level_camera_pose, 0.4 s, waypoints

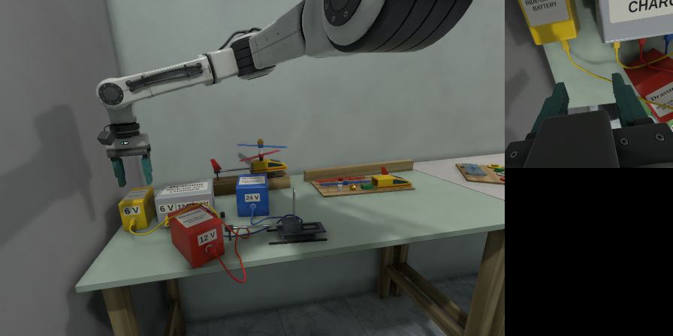R -331 192 616, -1 100 2, 98 1 18, 58. Base. Camera 369, -2 28 96, 100 6 0
R417548404499600502598501518058 B500500500

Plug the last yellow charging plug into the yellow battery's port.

R424541402500600501598500518094
